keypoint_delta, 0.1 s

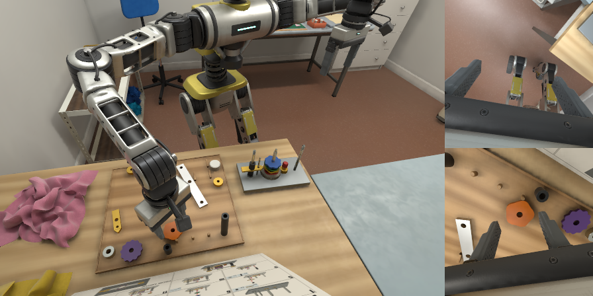R -112 518 259, 0 100 1, -63 1 -78, 59. L 371 315 692, 0 100 0, -84 0 -55, 110. Base. Camera 571, 2 71 71, 100 -2 0

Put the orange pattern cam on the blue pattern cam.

R499502500500501498500500498 L500500500
